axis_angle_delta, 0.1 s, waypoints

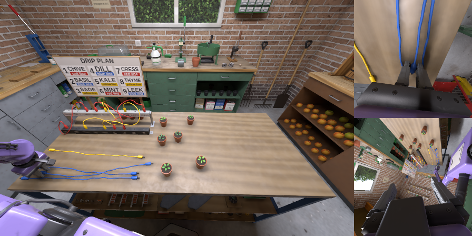R 310 -367 561, 37 78 -51, -89 14 -44, 94. L 205 733 17, -2 26 -96, -100 -9 0, 20. Base. Head 15 42. Camera 131 21 610, 72 19 -67, 26 -97 0

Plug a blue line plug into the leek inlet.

right position: 0.0 0.1 0.0
left position: -0.1 0.0 -0.4; rotation: -0.32 -0.76 0.57 0.1; gripper: 2.1
base: 0.0 0.0 0.0
head: -0.3 0.0
